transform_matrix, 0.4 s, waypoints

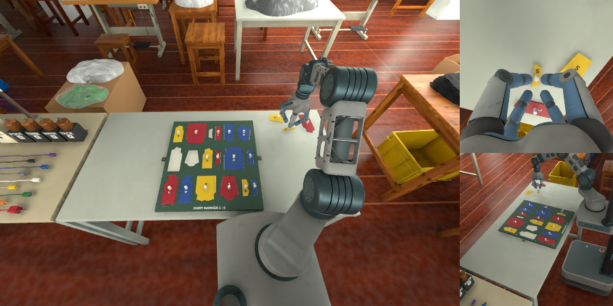R 628 -200 60, 0 0 -100, 90 -44 0, 30, tips 0 -25 157, 25 0 157, 0 24 157, -24 0 157. Base. Head -4 56. Camera 11 158 719, 56 -4 -83, -7 -100 0
matrix: 0.444 0.896 0.001 0.628 0.896 -0.444 0.000 -0.200 0.000 0.001 -1.000 0.060; gripper: 0.030; thumb: 0.000 -0.025 0.157; index: 0.025 0.000 0.157; middle: 0.000 0.024 0.157; ring: -0.024 0.000 0.157
base: 0.000 0.000 0.000
head: -0.070 0.976

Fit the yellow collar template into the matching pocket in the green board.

matrix: 0.445 0.895 0.000 0.629 0.895 -0.445 0.000 -0.198 0.000 0.000 -1.000 0.045; gripper: 0.024; thumb: 0.000 -0.020 0.157; index: 0.021 0.000 0.157; middle: 0.000 0.020 0.157; ring: -0.019 0.000 0.157
